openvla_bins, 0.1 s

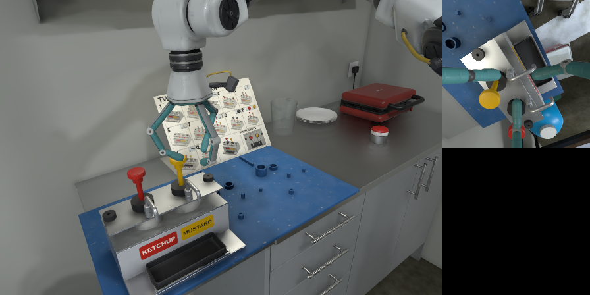R -51 39 606, 6 90 43, -45 41 -79, 49, tips 0 -30 170, 26 16 170, -27 17 171. Base. Camera 525, -6 -90 -43

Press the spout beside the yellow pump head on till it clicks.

136 123 125 128 128 128 78 128 128 128 128 128 128 128 128 128 128 128 128
